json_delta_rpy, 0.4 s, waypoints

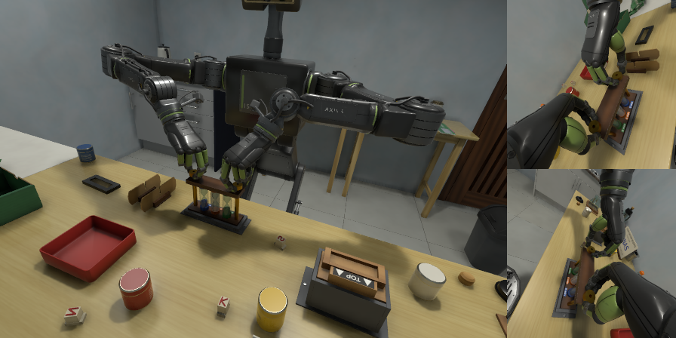R 423 -65 133, 0 -1 -100, 35 94 -1, 19, tips 15 29 124, 23 62 125, 6 63 124, -10 42 57, -22 42 51. L 427 68 134, -1 -1 -100, -79 61 1, 18, tips 14 -30 124, 24 -64 125, 6 -62 125, -10 -41 56, -22 -41 52. Base. Camera 913 278 466, -83 -29 -48, -37 93 7

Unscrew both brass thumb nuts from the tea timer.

{"right": {"position": {"x": 0.7, "y": -0.4, "z": 0.2}, "rotation": {"roll": 0.3, "pitch": 0.5, "yaw": 41.5}, "grip": 0.04, "thumb": {"thumb_x": -1.0, "thumb_y": 7.5, "thumb_z": -2.0}, "index": {"index_x": -0.5, "index_y": -5.5, "index_z": -1.0}, "middle": {"middle_x": 0.0, "middle_y": -3.0, "middle_z": -1.0}, "ring": {"ring_x": 0.0, "ring_y": 0.9, "ring_z": -0.4}, "little": {"little_x": 0.7, "little_y": -0.7, "little_z": -0.2}}, "left": {"position": {"x": 0.3, "y": 0.8, "z": -3.1}, "rotation": {"roll": 1.2, "pitch": 0.0, "yaw": 41.6}, "grip": 0.03, "thumb": {"thumb_x": 2.4, "thumb_y": -13.5, "thumb_z": -3.9}, "index": {"index_x": -1.3, "index_y": 7.1, "index_z": -2.0}, "middle": {"middle_x": -0.2, "middle_y": 5.5, "middle_z": -1.9}, "ring": {"ring_x": 0.1, "ring_y": -1.9, "ring_z": -0.8}, "little": {"little_x": 0.3, "little_y": -0.4, "little_z": -0.4}}}
